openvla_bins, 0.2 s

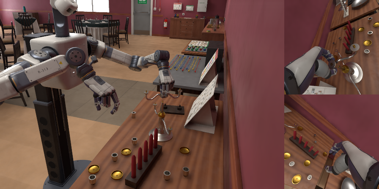R -142 55 851, -2 92 40, 95 14 -28, 47, tips 15 16 125, 24 78 125, 6 78 126, -10 41 66, -21 39 60. L 120 -1 1234, -1 92 40, -22 -39 89, 27, tips 15 -25 125, 24 -66 125, 6 -67 125, -10 -42 56, -22 -42 51. Base. Camera 769, 2 -92 -40

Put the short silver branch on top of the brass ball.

128 128 128 128 128 128 125 128 128 128 128 128 128 128 128 128 128 128 128 128 128 128 128 139 133 127 128 128 32 128 128 128 128 128 128 128 128 128 128 128 128 128 128 128 128 128 128
